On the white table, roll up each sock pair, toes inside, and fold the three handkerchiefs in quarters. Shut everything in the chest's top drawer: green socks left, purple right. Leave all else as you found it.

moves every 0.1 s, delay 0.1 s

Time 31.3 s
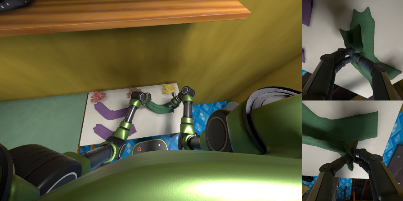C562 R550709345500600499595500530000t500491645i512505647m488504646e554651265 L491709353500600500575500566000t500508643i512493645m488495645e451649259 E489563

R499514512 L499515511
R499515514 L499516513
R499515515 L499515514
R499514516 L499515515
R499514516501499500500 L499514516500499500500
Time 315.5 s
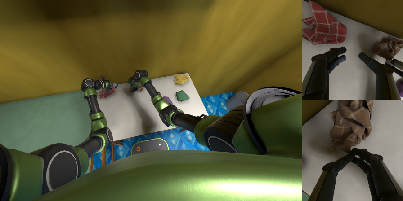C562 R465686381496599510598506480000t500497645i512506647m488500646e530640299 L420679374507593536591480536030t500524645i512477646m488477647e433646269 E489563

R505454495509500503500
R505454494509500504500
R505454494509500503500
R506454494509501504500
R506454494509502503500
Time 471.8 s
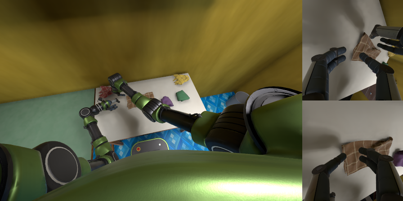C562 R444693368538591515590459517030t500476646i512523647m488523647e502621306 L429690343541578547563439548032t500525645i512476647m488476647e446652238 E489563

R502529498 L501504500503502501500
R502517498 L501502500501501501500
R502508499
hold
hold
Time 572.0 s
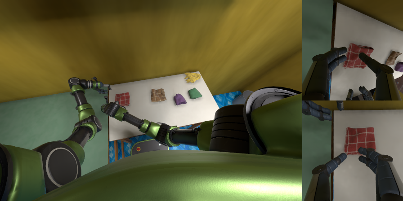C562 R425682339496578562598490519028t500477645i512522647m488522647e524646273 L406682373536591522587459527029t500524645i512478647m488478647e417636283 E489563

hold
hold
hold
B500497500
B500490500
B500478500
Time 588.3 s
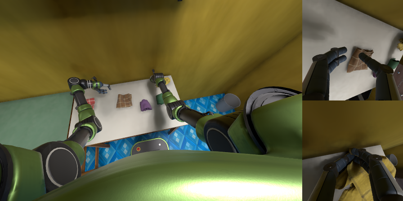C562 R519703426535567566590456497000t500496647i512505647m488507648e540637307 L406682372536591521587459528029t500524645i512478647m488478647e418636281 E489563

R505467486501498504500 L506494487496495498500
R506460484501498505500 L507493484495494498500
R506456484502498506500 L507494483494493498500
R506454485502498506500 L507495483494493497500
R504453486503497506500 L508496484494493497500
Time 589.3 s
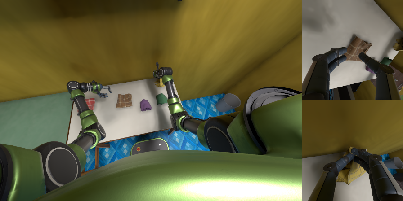C562 R522671416520566572595469502000t500496647i512505647m488507648e546645293 L411678361540591514578459547029t500524645i512478647m488478647e423642272 E489563

R501452490503496505500 L511498486494495497500
R501452489503496505500 L511498486494495496500
R501451489503496506500 L511498486495495496500
R501451488504496506500 L512499485494494496500
R500452487504496506500 L512499485494494496500
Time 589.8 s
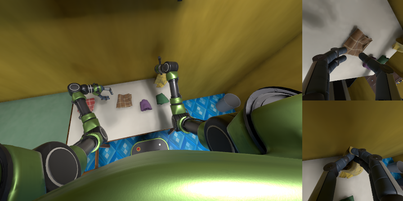C562 R522652412511564576597476507000t500496647i512505647m488507648e548645293 L415678356543590510572459556029t500524645i512478647m488478647e426645268 E489563

R500453486504495505500 L512499484494494495500
R499453485504495505500 L512499484494495495500
R496453484503494505500 L511500484494495494500
R494453484503495506500 L512500484493495494500
R493454483503495506500 L512500484493495494500
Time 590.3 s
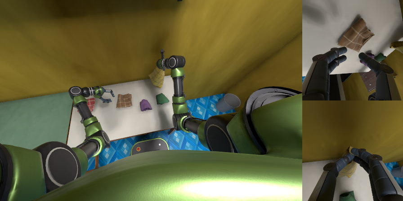C562 R520633407501561579598482512000t500496646i512505647m488507648e548645295 L420678350549587506565459565029t500524645i512478647m488478647e429647263 E489563

R492455482503495505500 L512500483493495494500
R490456480504494505500 L512500483493495494500
R489457478504494505500 L513500483493495494500
R487460476504494506500 L513499482493495494500
R486462473504494506500 L514499482493494494500
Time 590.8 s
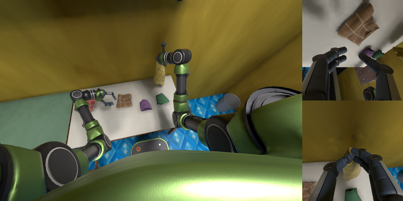C562 R516615399490557582598489519000t500496646i512505647m488507648e548643298 L425678343556583501556461573029t500524645i512478647m488478647e432649258 E489563

R485465471504494506500 L514499481493494493500
R483467468504494506500 L513500481493494492500
R482471465503494506500 L513500482493495491500
R481474463503494505500 L512500483493495491500
R480478462503494505500 L512500484493495492500
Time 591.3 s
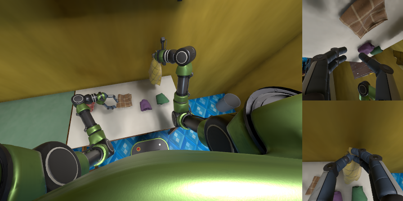C562 R509600386478551583596496527000t500496646i512505647m488507648e547643298 L431678336565576498545464581029t500524645i512478647m488478647e436650252 E489563

R481482464503495504500 L511500485494495493500
R484487469503496503500 L509500487495496494500
R488491476502497503500 L507500490496497496500
R493494485
hold
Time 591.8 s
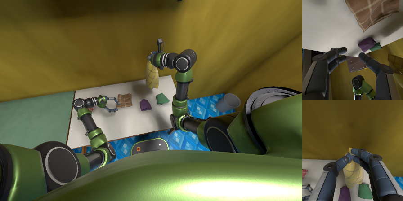C562 R503595375472547584595499532000t500496646i512505647m488507648e545645294 L434678331571571496538466586029t500524645i512478647m488478647e439651248 E489563

L501499499500500499500
L501499499
hold
hold
hold
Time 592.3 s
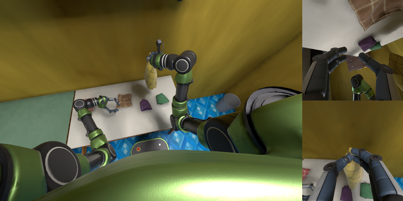C562 R502595374471547583594500533000t500496646i512505647m488507648e545645294 L435678331572570496538466586029t500524645i512478647m488478647e439651248 E489563

hold
hold
hold
hold
hold
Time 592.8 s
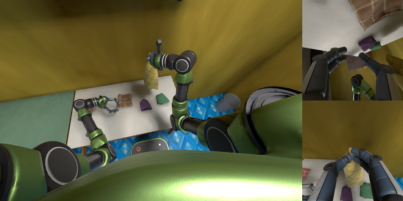C562 R502595374471547583594500533000t500496646i512505647m488507648e545645294 L435678331572570496538466586029t500524645i512478647m488478647e439651248 E489563

hold
hold
hold
B499502500
B494507500
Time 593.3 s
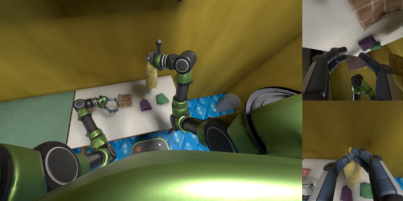C562 R502595374471547583594500533000t500496646i512505647m488507648e545645294 L435678331572570496538466586029t500524645i512478647m488478647e438651247 E489563

B487516500
B479525500
B473533500
B467540500
B462546500
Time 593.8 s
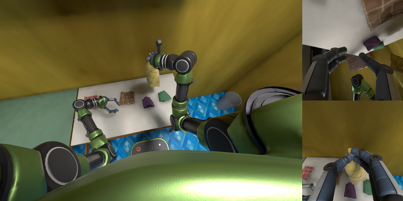C562 R502595373471547583594500533000t500496646i512505647m488507648e542645291 L434678330571570496538466586029t500524645i512478647m488478647e436651244 E489563

R499500499 B459550500
B458552499
B457553499
B457552500
B459550500
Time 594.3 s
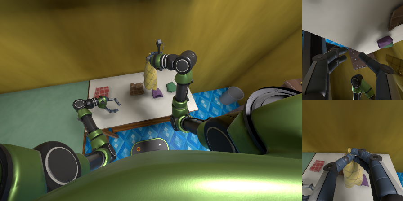C562 R502595374471547583594500533000t500496646i512505647m488507648e543645291 L435678331572570496538466586029t500524645i512478647m488478647e436651245 E489563

B462546500
B466540500
B472534500
B479526500
B486518500
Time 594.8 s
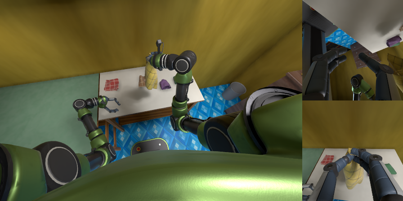C562 R502595375471547584595500533000t500496646i512505647m488507648e545645294 L435678332572570496538466586029t500524645i512478647m488478647e438651248 E489563

B493508500
hold
hold
hold
hold
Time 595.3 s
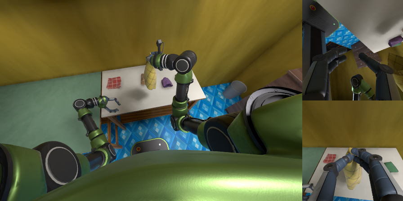C562 R502595374471547583595500533000t500496646i512505647m488507648e545645294 L435678331571570496538466586029t500524645i512478647m488478647e438651247 E489563

hold
hold
hold
hold
hold
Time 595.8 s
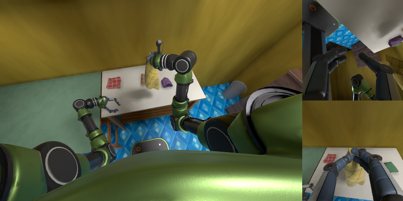C562 R502595374471547583594500533000t500496646i512505647m488507648e545645294 L435678331572570496538466586029t500524645i512478647m488478647e439651248 E489563

hold
hold
hold
hold
hold
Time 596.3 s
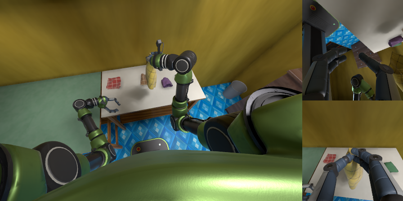C562 R502595374471547583594500533000t500496646i512505647m488507648e545645294 L435678331572570496538466586029t500524645i512478647m488478647e439651248 E489563

hold
hold
hold
hold
hold
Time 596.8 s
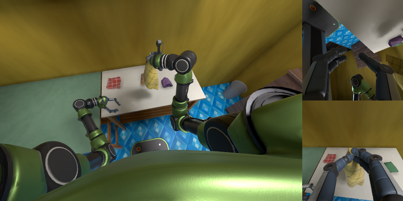C562 R502595374471547583594500533000t500496646i512505647m488507648e545645294 L435678331572570496538466586029t500524645i512478647m488478647e439651248 E489563

hold
R500502498501498500500 L501499502
R498505497501495501500 L501499506500501499500
R496509495502490501500 L502498512
R495512495503486502500 L503498517499502498500
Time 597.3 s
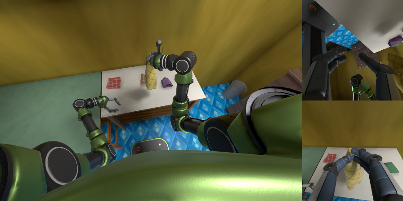C562 R501596374467546582593500537000t500496646i512505647m488507648e546646293 L435678333572569496538466586029t500524645i512478647m488478647e438651249 E489563

R493515494503483502500 L504497521499502498500
R493518493503482503500 L504497523499502498500
R492518492503481503500 L504497524499502498500
R491519492504481503500 L505497525499502498500
R490518492504480502500 L505497525499502498500
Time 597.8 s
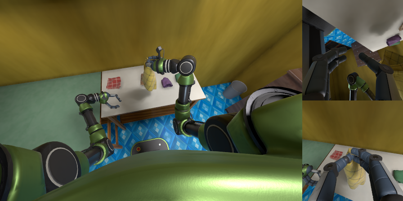C562 R498602371448542575583501556000t500496646i512505647m488507648e550648287 L436677341574567493540466585029t500524645i512478647m488478647e433649257 E489563

R490518493504481502500 L505497525499502498500
R490518493503480502500 L505498525499502497500
R490518493503481503500 L505498525498503497500
R489518493502480503500 L506498525498503497500
R489518493502480503500 L506498525497503497500
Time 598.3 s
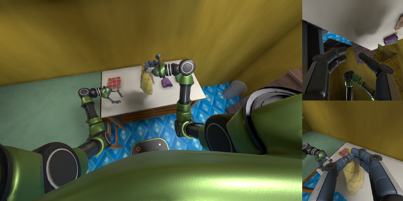C562 R493610368429536560565500576000t500497646i512505647m488507648e551648285 L438676351576564488541466585029t500524645i512478647m488478647e429645268 E489563

R488518493502480503500 L507498525497503497500
R488518494502481503500 L507498525497504497500
R488518494502481503500 L506498525497504498500
R488517494502482503500 L506498523498503498500
R490514494501485503500 L505499519498502498500
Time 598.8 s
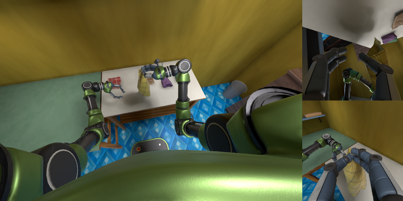C562 R488617366414531540542500591000t500497646i512505647m488508648e551647288 L441676361578560482544468584029t500524645i512478647m488478647e426640280 E489563

R493510495501489502500 L505499514499502498500
R496505496 L503499508
R498502498500497500500
L501499500500500500500
hold
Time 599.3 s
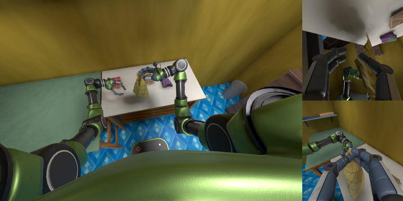C562 R485621364409529529530500595000t500497646i512505647m488508648e550647290 L442676366578558479546469583029t500524645i512478647m488478647e425637284 E489563

hold
L500499499
hold
hold
L499499499
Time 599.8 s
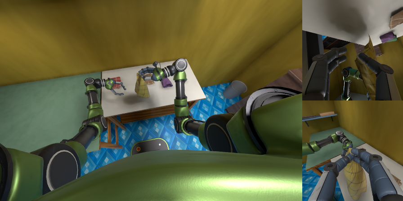C562 R485621364409529529530500595000t500497646i512505647m488508648e550647290 L442676366578558479545469583029t500524645i512478647m488478647e425637284 E489563

hold
hold
hold
hold
hold
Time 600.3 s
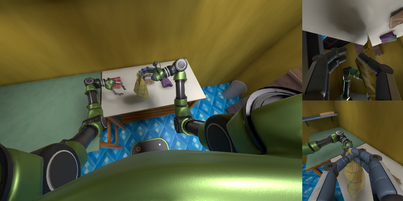C562 R485621364409529529530500595000t500497646i512505647m488508648e550647290 L441676366578558479545469583029t500524645i512478647m488478647e425637284 E489563

hold
hold
hold
hold
hold
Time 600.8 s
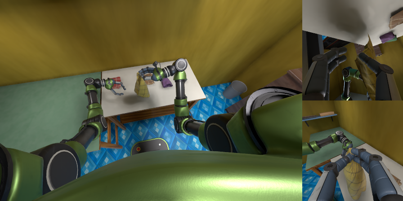C562 R485621364409529529530500595000t500497646i512505647m488508648e550647290 L441676366578558479545469583029t500524645i512478647m488478647e425637284 E489563

hold
hold
hold
hold
hold
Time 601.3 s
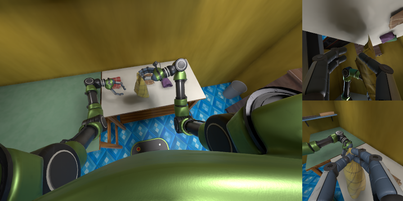C562 R485621364409529529530500595000t500497646i512505647m488508648e550647290 L441676366578558479545469583029t500524645i512478647m488478647e425637284 E489563

hold
hold
hold
hold
hold
hold
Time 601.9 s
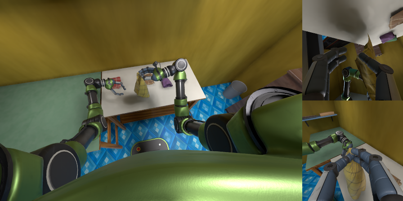C562 R485621364409529529530500595000t500497646i512505647m488508648e550647290 L441676366578558479545469583029t500524645i512478647m488478647e425637284 E489563

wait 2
L502497497500499500500t500503500i500497500m500497500
L504495494
L508492490499497500500t500502500
L511490486498496500500
L514489484498495500500
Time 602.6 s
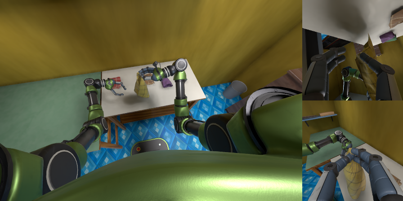C562 R485621364409529529530500595000t500497646i512505647m488508648e550647290 L443674364579558481543470585034t500526645i512475647m488475647e427639280 E489563

L516488483498494500500
L518489483497494500500
L519490483497494500500
L520491484497493500500
L522492485497493499500
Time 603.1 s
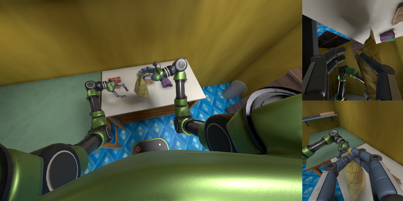C562 R485621364409529529530500595000t500497646i512505647m488508648e550647290 L451670357580558486535473590034t500526645i512475647m488475647e432645270 E489563

L523494486497493499500
L523496487497493500500
L524498488498493500500
L525500490498493500500
L525502492498493500500
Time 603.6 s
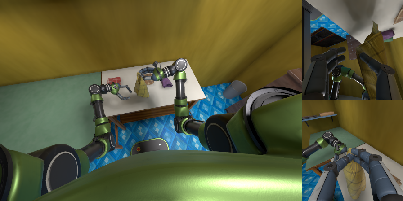C562 R485621364409529529530500595000t500497646i512505647m488508648e550647290 L460669353581557491527476593034t500526645i512475647m488475647e438649260 E489563

L526503493497493500500
L526503494
L526503494498496500500
L525503494
L523502494
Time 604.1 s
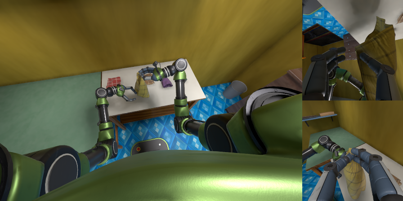C562 R485621364409529529530500595000t500497646i512505647m488508648e550647290 L470670351582557495520479596034t500526645i512475647m488475647e441650254 E489563

L519501495
L515500496
hold
L505499498
hold
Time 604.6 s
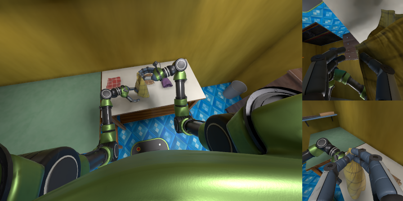C562 R485621364409529529530500595000t500497646i512505647m488508648e550647290 L476670350582557495520480596034t500526645i512475647m488475647e443651251 E489563

hold
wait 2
L500499500t500496500i500505500m500506500
L500499501501499501500
L500499502t500496500i500505500m500506500
L500499502t500496500i500505500m500506500
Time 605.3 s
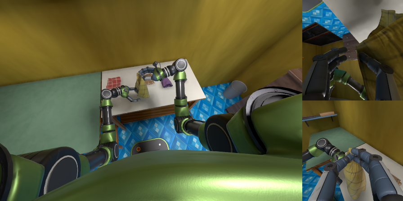C562 R485621364409529529530500595000t500497646i512505647m488508648e550647290 L476670351581558496519479596025t500522645i512480647m488481647e443651251 E489563

L501499502500500500500t500496500i500505500m500506500
L501499502t500496501i500505500m500506500
L501499503t500496501i500505500m500506500
Lt500495500i500505500m500506500
L500498502t500494500i500505500m500506500
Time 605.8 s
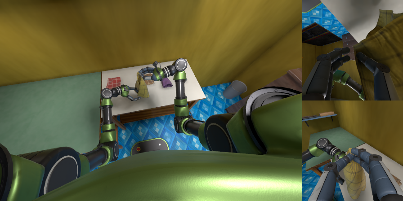C562 R485621364409529529530500595000t500497646i512505647m488508648e550647290 L476670352582558496519479596010t500516646i512487647m488490647e443650253 E489563

L501498502t500494500i500506500m500506500
L501499502t500494500i500506500m500506500
L501499502t500494500i500506500
Lt500494500i500506500m500506500
Lt500494500i500506500
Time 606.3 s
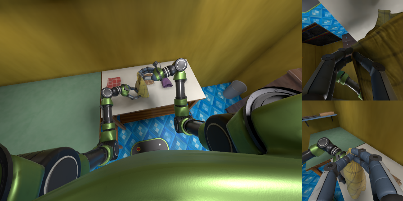C562 R485621364409529529530500595000t500497646i512505647m488508648e550647290 L476670353582558496519479596000t500508646i512494647m488495648e442650254 E489563

Lt500493499i500506499
Lt500494497i500505498m500506497
Lt500490495i500508496m500509495
Lt500486493i500511495m500512494
hold
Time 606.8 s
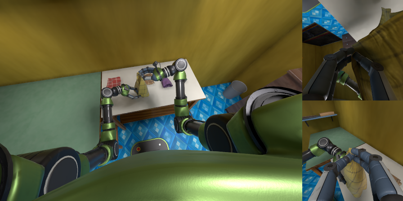C562 R485621364409529529530500595000t500497646i512505647m488508648e550647290 L476670353582558496519479596000t500507647i512496648m488497648e442650254 E489563

hold
hold
hold
hold
hold
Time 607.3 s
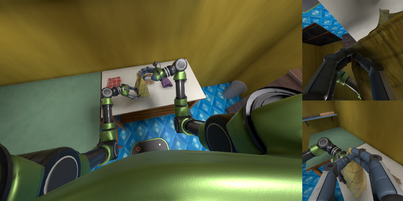C562 R485621364409529529530500595000t500497646i512505647m488508648e550647290 L476670353582558496519479596000t500507647i512496648m488497648e442650254 E489563

hold
hold
hold
hold
hold
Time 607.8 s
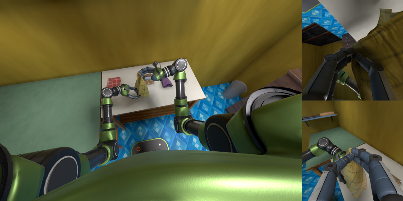C562 R485621364409529529530500595000t500497646i512505647m488508648e550647290 L476670353582558496519479596000t500507647i512496648m488497648e442650254 E489563

hold
hold
hold
hold
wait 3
R501499498500503500500 L498498498501499502500
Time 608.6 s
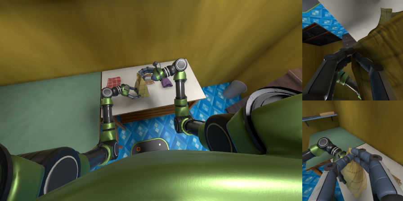C562 R485621364409529529530500595000t500497646i512505647m488508648e550647290 L476670353582558496519479596000t500507647i512496648m488497648e442650254 E489563

R503499498499506499500 L496497497501499503500
R505499497497511498500 L493495496503498506500
R506499497495516496500 L490492495504498509500
R507500496494520495500 L489490494504497511500
R507500496493522495500 L487489493505497512500
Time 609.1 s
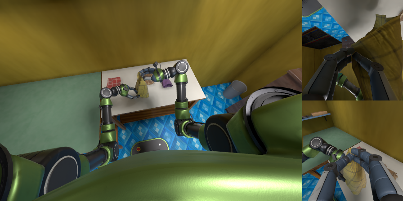C562 R487621364416534541545503589000t500497646i512505647m488508648e551648284 L473668352576565500519477596000t500507647i512496648m488497648e443651251 E489563

R507500496493522495500 L487489493505497512500
R507500496493522495500 L487488493505497512500
R507500496493523495500 L488488494505497512500
R507500496493523495500 L489488495505497512500
R508500496493523495500 L489488495505497512500
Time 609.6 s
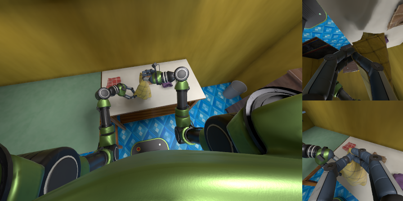C562 R490622364435545561571507571000t500497646i512505647m488507648e551650275 L468664350564576508519474595000t500507646i512496648m488497648e444651247 E489563

R507500496493523495500 L489487495505497513500
R507500496492522497500 L489487495504497512500
R507501497491522499500 L490486496504496512500
R508502497489521501500 L490486496504496512500
R508503497488521503500 L490486496505496512500
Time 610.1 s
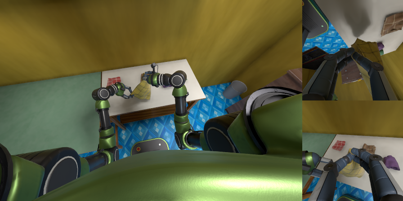C562 R494623363457556571589510545000t500497646i512505647m488507648e551651270 L463659349550585516519472594000t500507646i512496648m488497648e444651245 E489563

R508504496488521503500 L490485496505496512500
R507505496488521504500 L491485496505496511500
R507506496487521503500 L491484497504496511500
R507507496487520504500 L491484497504496511500
R507507496487520503500 L491484497504496512500
